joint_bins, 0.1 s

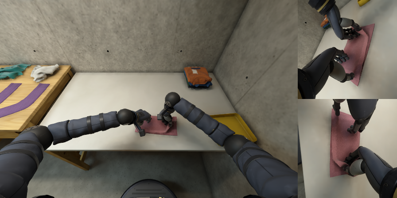R joints 39 23 -54 90 40 -92 -3, 480 -125 31, -29 -45 -85, 56 64 -53, 5, tips 15 36 125, 21 56 126, 4 55 126, -12 49 122, -27 51 109. L joints 49 33 -81 104 32 -52 29, 480 31 35, 7 6 -100, -67 74 0, 50, tips 15 -14 124, 21 -79 125, 4 -79 125, -12 -80 121, -28 -82 109. Torso joints 740. Base. Head 0 49. Camera 128 0 668, 66 0 -75, 0 -100 0

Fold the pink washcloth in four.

128 128 128 128 128 128 128 2 128 128 128 128 128 128 128 128 128 128 128 128 128 128 128 127 127 128 127 127 129 128 133 128 128 128 128 128 128 128 128 128 128 128 128 128 128 128 128 128 128 128 128 128
